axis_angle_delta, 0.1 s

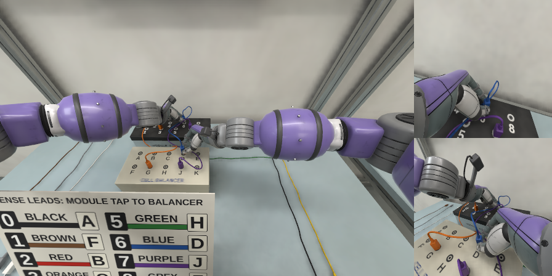R 464 78 129, -16 62 -77, 97 25 0, 0, tips 15 37 124, 18 59 125, 7 45 63, -10 43 56. L 641 110 122, 32 -56 -77, -87 -49 0, 1, tips 15 -35 124, 19 -56 125, 6 -45 63, -10 -43 56. Base. Head 0 46. Camera 147 0 510, 70 0 -72, 0 -100 0

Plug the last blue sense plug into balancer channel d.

right position: -0.1 0.0 -0.7; rotation: -0.90 0.41 -0.15 0.2; thumb: 0.2 2.5 -1.1; index: 0.3 -2.5 -1.2; middle: 0.0 0.0 0.0; ring: 0.0 0.0 0.0
left position: -0.1 -0.1 -0.7; rotation: 0.46 0.89 0.01 0.2; gripper: 0.0; thumb: 0.3 -2.6 -1.1; index: 0.2 2.7 -1.3; middle: 0.0 0.0 0.0; ring: 0.0 0.0 0.0
base: 0.0 0.0 0.0
